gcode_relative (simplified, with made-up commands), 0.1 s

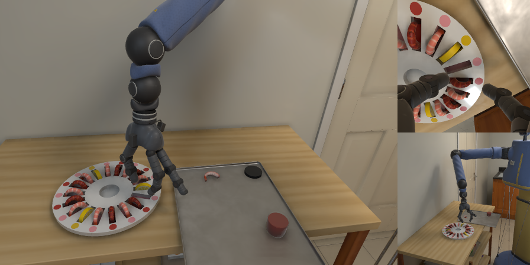R 727 -77 77, -1 15 -99, -100 10 2, 95, tips 0 -35 175, 15 124 157, -15 42 178. Base. Camera 343 381 567, 37 -79 -49, -89 -45 3

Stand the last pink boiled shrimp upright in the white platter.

G91 G1 X-8.9 Y-13.9 Z3.3 A-4.7 B2.6 C-8.8 S95.6
